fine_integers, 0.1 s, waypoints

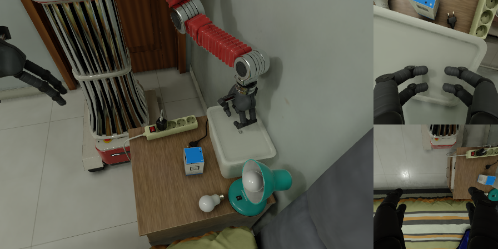R 537 -89 418, 0 0 -100, 0 100 0, 126, tips 18 -74 147, 18 74 147, -18 74 147, -18 -74 147. L 517 474 166, 1 0 -100, -98 -20 -1, 28, tips 18 22 131, 18 -22 131, -18 -22 131, -18 22 131. Camera 976 181 816, -58 14 -80, 23 97 1
53673,-8919,41770,6,-31378,-17,12610,1842,-7383,14667,1842,7365,14673,-1842,7365,14673,-1842,-7365,14673,51726,47402,16639,-24279,19798,-177,2812,1842,2245,13079,1842,-2167,13067,-1842,-2191,13072,-1842,2153,13096

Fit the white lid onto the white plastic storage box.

53704,-8894,41740,3,-31396,-5,12610,1842,-7381,14668,1842,7362,14674,-1842,7362,14674,-1842,-7362,14675,54930,47297,16378,-24929,18943,-69,2728,1842,2239,13080,1842,-2180,13060,-1842,-2205,13064,-1842,2067,13087
